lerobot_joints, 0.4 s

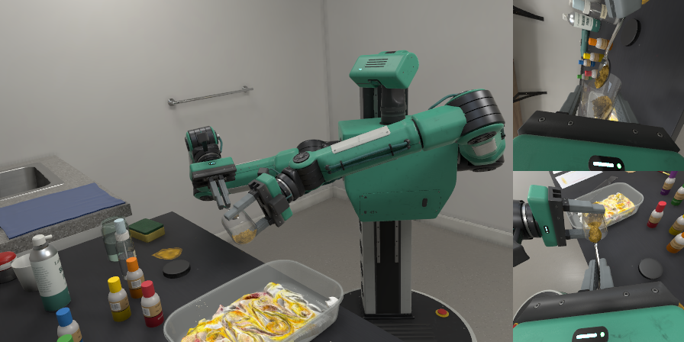R joints -45 70 83 127 -75 74 -6, 419 -473 134, 71 36 -60, 46 -89 0, 7. L joints 118 -20 -104 79 -133 36 -2, 529 -421 122, 56 -74 -37, -23 30 -93, 57. Torso joints 414. Camera 1289 -248 480, -94 -15 -29, -12 99 -10
{"right_j1.pos": -44.9, "right_j2.pos": 69.8, "right_j3.pos": 82.5, "right_j4.pos": 126.7, "right_j5.pos": -74.8, "right_j6.pos": 74.3, "right_j7.pos": -5.6, "right_grip.pos": 6, "left_j1.pos": 118.4, "left_j2.pos": -20.1, "left_j3.pos": -104.3, "left_j4.pos": 78.6, "left_j5.pos": -133.1, "left_j6.pos": 35.8, "left_j7.pos": -1.9, "left_grip.pos": 52, "t1.pos": 413.8}

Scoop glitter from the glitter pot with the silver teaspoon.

{"right_j1.pos": -43.7, "right_j2.pos": 63.0, "right_j3.pos": 75.7, "right_j4.pos": 129.4, "right_j5.pos": -75.7, "right_j6.pos": 60.5, "right_j7.pos": -11.1, "right_grip.pos": 0, "left_j1.pos": 118.3, "left_j2.pos": -20.1, "left_j3.pos": -104.3, "left_j4.pos": 78.6, "left_j5.pos": -133.3, "left_j6.pos": 35.8, "left_j7.pos": -1.8, "left_grip.pos": 36, "t1.pos": 414.5}
